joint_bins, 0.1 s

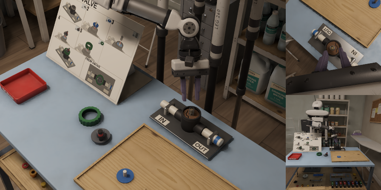R joints 16 105 -96 137 -112 67 77, 505 337 133, 29 35 -89, 79 -62 1, 31. Torso joints 672. Base. Camera 1258 893 1018, -51 -52 -69, -71 70 -1

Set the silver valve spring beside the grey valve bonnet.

127 128 128 128 128 128 129 72 128 128 128 128
